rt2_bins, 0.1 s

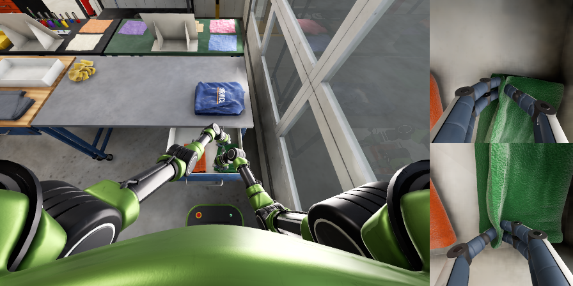R 420 -40 688, 2 0 -100, -4 -100 -1, 3, tips 0 -14 145, 12 6 146, -12 7 145. L 592 -54 688, 14 0 -99, -5 -100 0, 3, tips 0 13 144, 12 -8 147, -12 -7 147. Base. Head 0 62. Camera 98 -1 1644, 47 0 -88, 0 -100 0

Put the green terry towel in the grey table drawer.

0 128 128 128 128 128 128 255 128 128 128 128 128 128 128 128 128 128 128 128 128 128 128 255 128 128 128 128 128 128 128 128 128 128 128 128 128 128
